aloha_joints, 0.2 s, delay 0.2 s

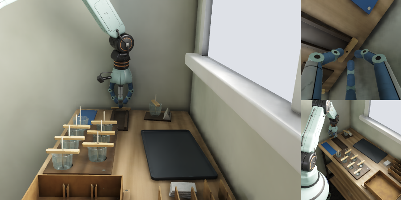R joints -37 48 86 9 33 -61, 436 394 46, 0 20 -98, 1 98 20, 25, tips 0 -27 147, 15 9 146, -15 9 147. Torso joints 282. Base. Camera 475 -847 390, 6 96 -26, 100 -5 4
[-0.639, 0.844, 1.507, 0.155, 0.574, -1.057, 0.18, 0.000, -0.027, 0.147, 0.015, 0.009, 0.146, -0.015, 0.009, 0.147, 0.282, 0.000, 0.000, 0.000]

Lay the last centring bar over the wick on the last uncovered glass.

[-0.629, 0.879, 1.505, 0.168, 0.543, -1.079, 0.18, 0.000, -0.027, 0.147, 0.015, 0.009, 0.146, -0.015, 0.009, 0.147, 0.282, 0.000, 0.000, 0.000]
